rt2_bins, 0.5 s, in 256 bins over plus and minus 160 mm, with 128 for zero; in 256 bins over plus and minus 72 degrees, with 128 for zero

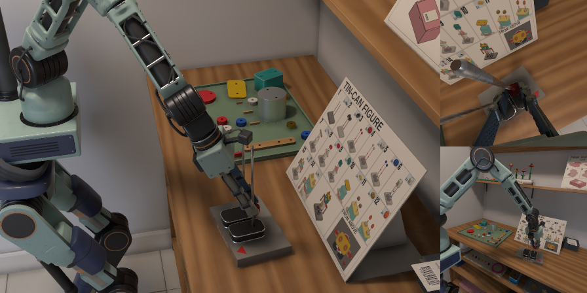R 468 -412 113, 45 -9 -89, -21 -98 0, 29. Base. Camera 222 -1551 1012, 14 83 -54, 98 -18 -4

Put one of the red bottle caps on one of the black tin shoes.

0 128 129 99 128 128 128 178 128 128 128
